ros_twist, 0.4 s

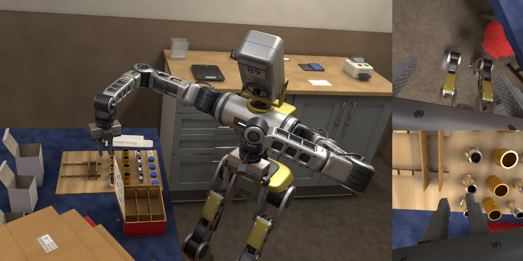R 391 -432 129, 0 1 -100, -90 44 0, 24. L 376 147 263, 0 0 -100, 0 -100 0, 110. Base. Camera 1248 521 995, -72 -47 -50, -59 80 11

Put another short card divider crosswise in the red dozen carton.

right_twist: {linear: {x: 0.064, y: -0.131, z: -0.064}, angular: {x: -0.01, y: 0.00, z: -0.61}}
right_gripper: {position: 0.024}
left_twist: {linear: {x: 0.000, y: 0.000, z: 0.000}, angular: {x: 0.00, y: 0.00, z: 0.00}}
left_gripper: {position: 0.110}
cmd_vel: {linear: {x: 0.000, y: 0.000}, angular: {z: 0.000}}
